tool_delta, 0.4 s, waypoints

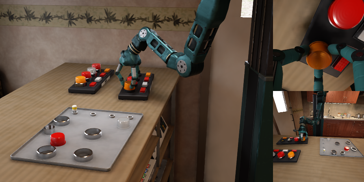R -36 500 1633, -6 100 5, 98 7 -16, 42, tips 0 -27 152, 25 14 152, -28 16 152. Base. Camera 1405, 0 31 95, 100 1 0

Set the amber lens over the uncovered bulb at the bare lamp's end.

R500500503492494500485t500511496i486493495m513492495 B500500500
